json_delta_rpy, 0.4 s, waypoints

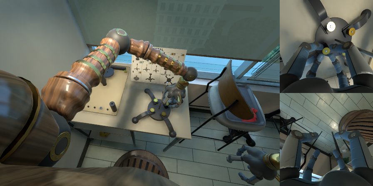R 304 -500 933, 0 0 -100, 0 100 0, 80, tips 0 -50 179, 50 0 179, 0 50 179, -50 0 179. L 558 -42 934, -21 22 -95, -79 54 30, 33, tips 0 26 178, 27 0 179, 0 -27 178, -27 0 178. Base. Camera 103 17 1701, 52 17 -84, 31 -95 0

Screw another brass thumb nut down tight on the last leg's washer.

{"right": {"position": {"x": -0.3, "y": -0.1, "z": 0.4}, "rotation": {"roll": -0.1, "pitch": -0.1, "yaw": 0.0}, "thumb": {"thumb_x": 0.0, "thumb_y": 0.1, "thumb_z": 0.0}, "index": {"index_x": 0.1, "index_y": 0.0, "index_z": 0.1}, "middle": {"middle_x": 0.0, "middle_y": 0.1, "middle_z": 0.1}, "ring": {"ring_x": -0.1, "ring_y": 0.0, "ring_z": 0.1}}, "left": {"position": {"x": -0.8, "y": 1.2, "z": -2.2}, "rotation": {"roll": 4.1, "pitch": -12.1, "yaw": 40.5}, "grip": 0.18, "thumb": {"thumb_x": 0.0, "thumb_y": 0.4, "thumb_z": 0.1}, "index": {"index_x": 0.2, "index_y": 0.1, "index_z": 0.0}, "middle": {"middle_x": -0.5, "middle_y": 0.5, "middle_z": 0.0}, "ring": {"ring_x": -0.2, "ring_y": 0.0, "ring_z": 0.0}}, "base": {"forward": -0.3, "left": -0.2, "turn_left": 0.0}}
